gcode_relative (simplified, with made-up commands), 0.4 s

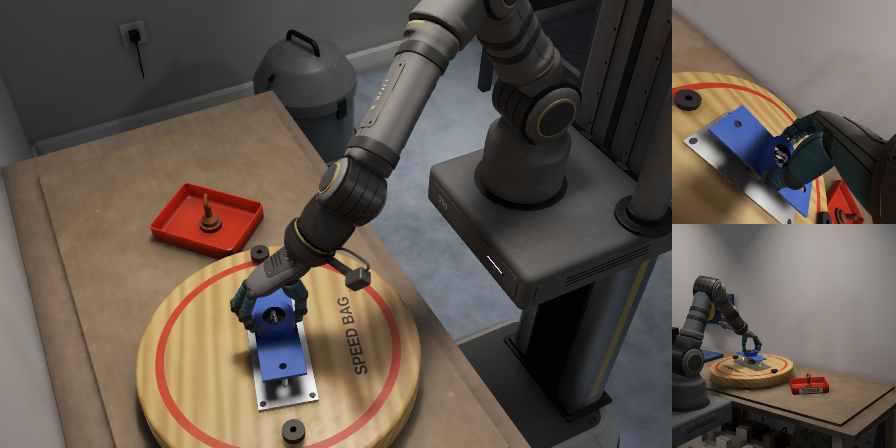R 543 140 990, 1 1 -100, 97 -24 0, 44, tips 12 11 104, 18 67 105, 3 68 105. Base. Camera 706 725 1752, -28 -65 -70, -91 42 -2

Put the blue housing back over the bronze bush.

G91 G1 X-0.1 Y-0.2 Z-5.4 A0.0 B0.0 C0.0 S29.5
